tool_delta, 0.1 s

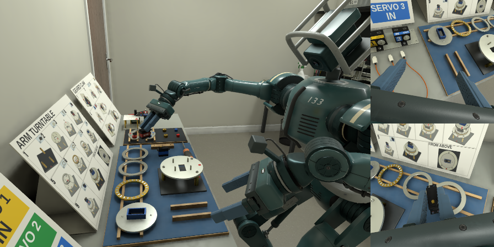R -146 354 865, -56 63 -54, -68 1 73, 19. L 91 325 405, -72 64 26, 35 1 94, 91. Base. Camera 495, 1 36 93, 100 -3 0

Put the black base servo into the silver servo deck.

R502463502515500488481 L500500500 B500500500
